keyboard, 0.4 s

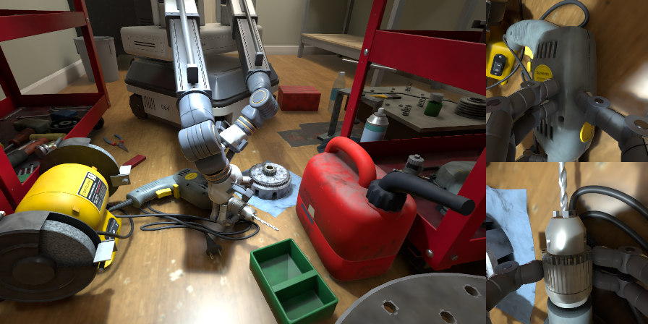R 4 439 488, 32 91 25, -57 40 -72, 38, tips 0 -27 129, 12 27 131, -12 28 131. L -88 397 603, -63 69 -36, 44 70 57, 13, tips 0 16 145, 12 -14 146, -12 -16 147. Camera 467, 1 52 85, 100 -3 0

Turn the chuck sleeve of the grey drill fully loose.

R> a1 r1 k3 j3 z13 thumb 0 -8 4 index 0 9 4 middle 0 9 4 L> x13 middle 0 0 -1
